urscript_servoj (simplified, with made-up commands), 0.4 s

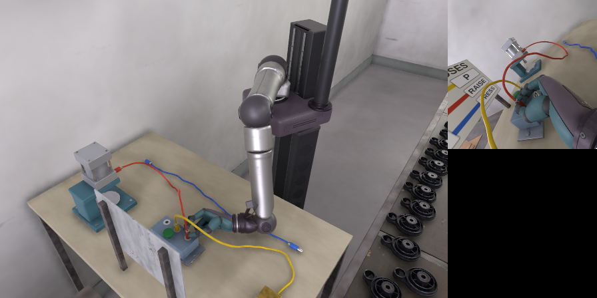R joints -48 87 12 71 71 -93 58, 554 337 66, 97 20 -10, 21 -97 9, 8, tips 17 35 124, 23 58 126, 8 58 124, -10 43 56, -22 42 51. Torso joints 766. Base. Camera 736 955 861, -35 -72 -60, -90 45 -1
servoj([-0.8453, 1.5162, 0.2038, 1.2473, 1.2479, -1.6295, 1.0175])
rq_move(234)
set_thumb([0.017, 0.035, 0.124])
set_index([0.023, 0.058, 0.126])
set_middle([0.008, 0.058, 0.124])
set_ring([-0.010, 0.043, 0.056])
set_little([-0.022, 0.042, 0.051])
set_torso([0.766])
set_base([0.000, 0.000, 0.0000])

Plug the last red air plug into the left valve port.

servoj([-0.8554, 1.5363, 0.2000, 1.2325, 1.2497, -1.6280, 0.9746])
rq_move(255)
set_thumb([0.018, 0.077, 0.100])
set_index([0.018, 0.031, 0.112])
set_middle([0.005, 0.037, 0.112])
set_ring([-0.010, 0.044, 0.056])
set_little([-0.021, 0.041, 0.051])
set_base([0.000, 0.000, 0.0002])
